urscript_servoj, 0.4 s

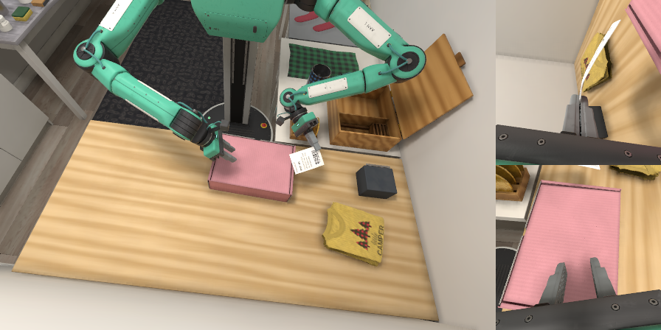R joints 69 25 -82 90 -85 56 -51, 597 60 172, -6 63 -77, 97 24 11, 34. L joints 76 54 -122 128 -8 -109 35, 526 364 176, 79 55 -27, -23 -15 -96, 0. Torso joints 723. Base. Camera 1003 113 888, -46 1 -89, -11 99 7
servoj([1.2058, 0.4401, -1.4345, 1.5661, -1.4798, 0.9703, -0.8833]) # right
rq_move(177) # right
servoj([1.3288, 0.9455, -2.1259, 2.2369, -0.1353, -1.8976, 0.6132]) # left
rq_move(255) # left
set_torso([0.723])
set_base([0.000, 0.000, 0.0000])

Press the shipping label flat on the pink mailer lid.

servoj([1.1747, 0.4940, -1.4348, 1.6458, -1.5208, 0.8924, -0.7158]) # right
servoj([1.2815, 0.8648, -2.1111, 2.2528, -0.2558, -1.8169, 0.5260]) # left
set_torso([0.724])
